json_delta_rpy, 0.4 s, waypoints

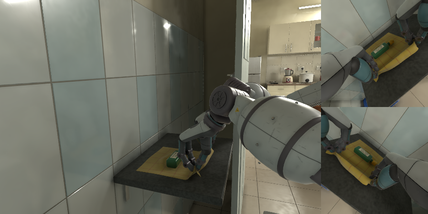R 756 84 49, -1 3 -100, 98 22 -1, 0, tips 21 47 154, 34 62 155, 9 62 155. L 747 279 45, -1 -3 -100, -99 15 1, 0, tips 22 -52 151, 33 -68 153, 9 -67 152. Base. Camera 569 885 356, 44 -88 -17, -90 -44 -4

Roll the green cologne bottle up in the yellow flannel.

{"right": {"position": {"x": 2.8, "y": 0.7, "z": 1.8}, "rotation": {"roll": 0.1, "pitch": -0.8, "yaw": -0.3}, "thumb": {"thumb_x": 1.8, "thumb_y": 20.6, "thumb_z": -7.6}, "index": {"index_x": -3.1, "index_y": -9.3, "index_z": -3.9}, "middle": {"middle_x": -1.2, "middle_y": -9.4, "middle_z": -4.8}}, "left": {"position": {"x": 3.7, "y": 0.6, "z": 2.6}, "rotation": {"roll": 0.0, "pitch": -0.3, "yaw": 0.0}, "thumb": {"thumb_x": 0.8, "thumb_y": -8.2, "thumb_z": -3.1}, "index": {"index_x": -0.7, "index_y": 4.4, "index_z": -1.4}, "middle": {"middle_x": -0.4, "middle_y": 3.8, "middle_z": -1.8}}, "base": {"forward": -0.1, "left": 0.0, "turn_left": 0.0}}
